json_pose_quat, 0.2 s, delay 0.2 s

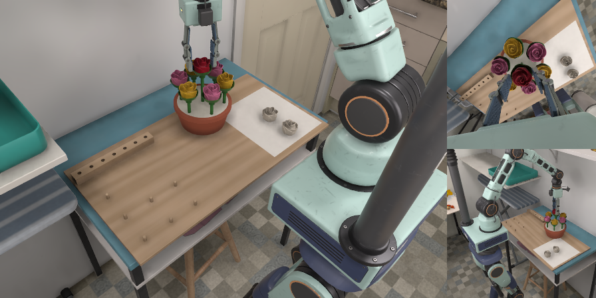R 543 -44 1010, -1 -1 -100, -37 -93 1, 56. Base. Camera -146 531 1586, 50 -49 -72, -67 -74 3
{"arm": {"position": [0.543, -0.044, 1.010], "rotation": [0.004, 0.982, -0.188, -0.003], "gripper": 0.056}, "base": [0.000, 0.000, 0.000]}

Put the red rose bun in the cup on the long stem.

{"arm": {"position": [0.543, -0.044, 1.021], "rotation": [0.004, 0.982, -0.188, -0.002]}}
